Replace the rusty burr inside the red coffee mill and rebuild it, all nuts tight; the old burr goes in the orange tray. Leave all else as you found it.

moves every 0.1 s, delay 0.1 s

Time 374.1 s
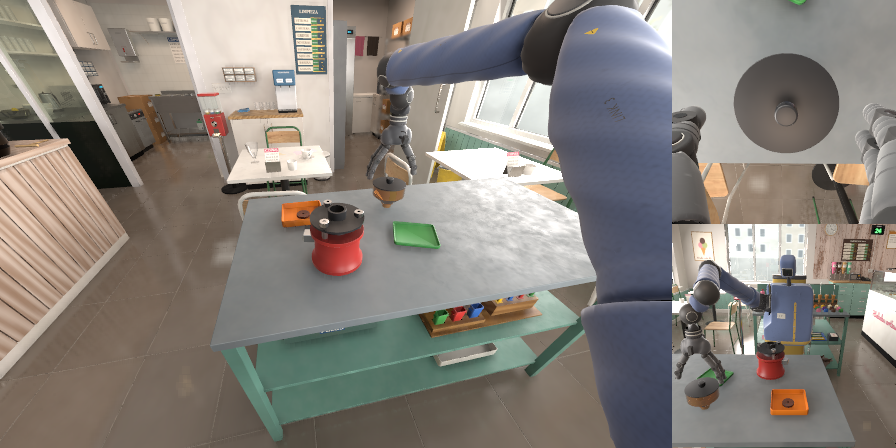C534 R553585460501600500401501488152t500408677i515591678m485590678e586491354

R499528499e507516506
R499524499501501501500e506513506
R499516498e504512506
R499510498
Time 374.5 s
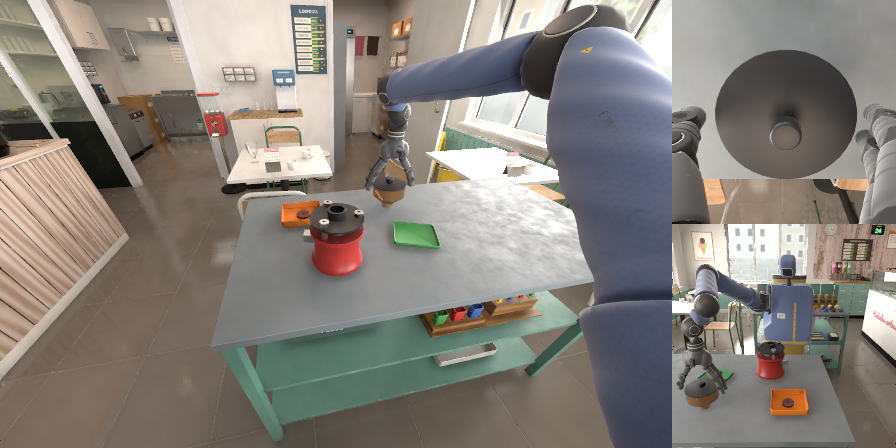C534 R553596460500600500401500488152t500408677i515591678m485590678e590496356

R499504498
hold
hold
Rt500504500i500496500m500495500
Rt500512500i500488500m500488500
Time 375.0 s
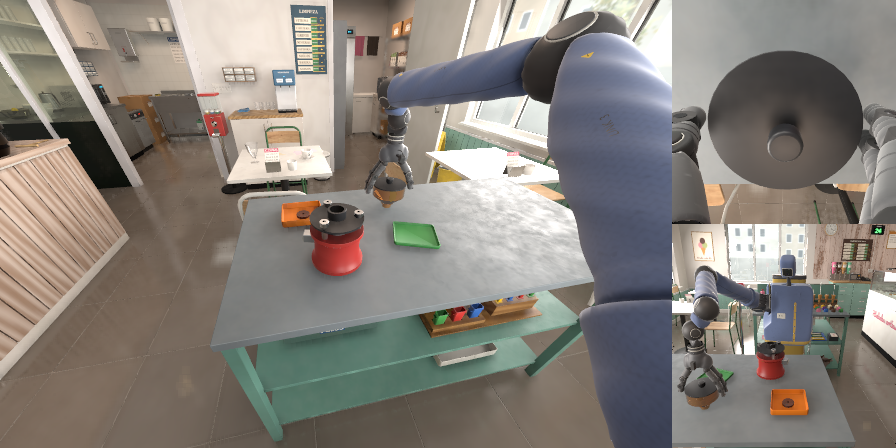C534 R553600460500600500401500489152t500408677i515591678m485590678e592498356

Rt500512500m500488500
Rt500511500i500489500m500489500
Rt500508500i500489500m500489500
Rt500506500i500489500m500489500
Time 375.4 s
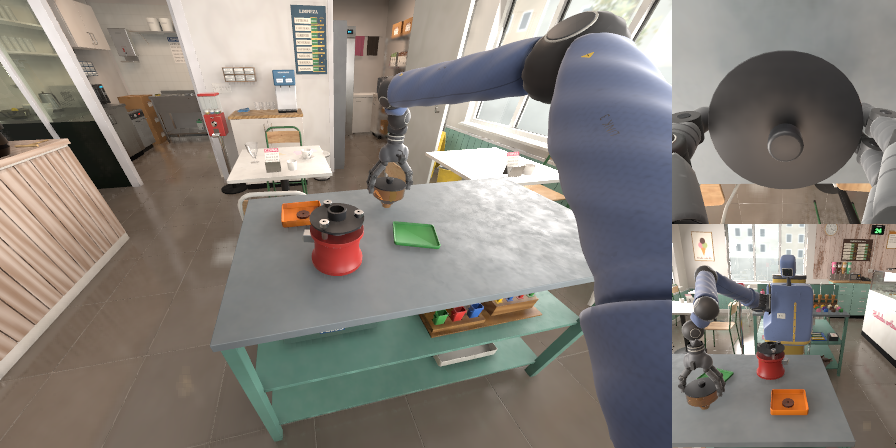C534 R553600460500600500401500489134t500421677i515578678m485577678e592498356

Rt500505500i500490500m500501500
Rt500498501i500501500m500500501
Rt500506503i500498501m500495501
Rt500512504i500492502m500488502
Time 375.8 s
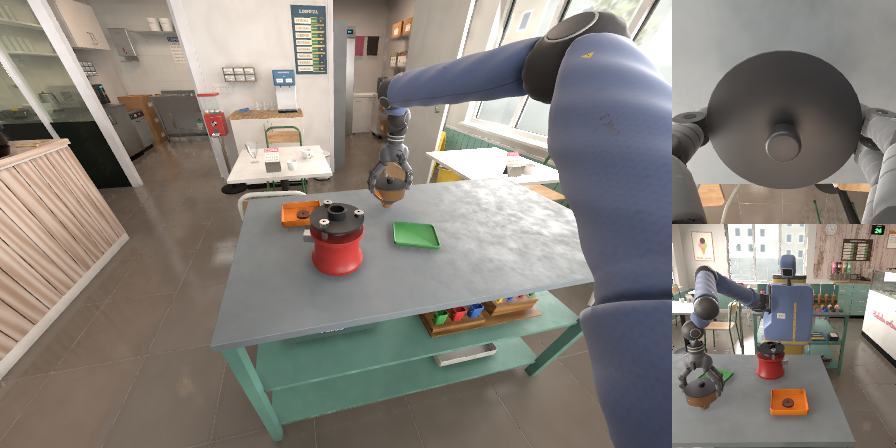C534 R553600460500600500401500489127t500423676i515572678m485574678e592498356

Rt500514503i500489502m500488501
Rt500516501i500486501m500485501
Rm500484501
Rt500514501i500486501
hold
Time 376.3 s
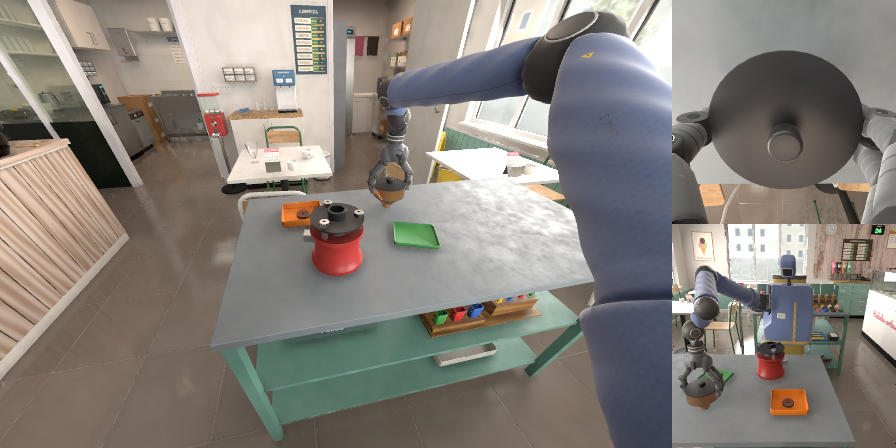C534 R553600460500600500401500489125t500425677i515572678m485572678e592498356

hold
hold
hold
R500497499
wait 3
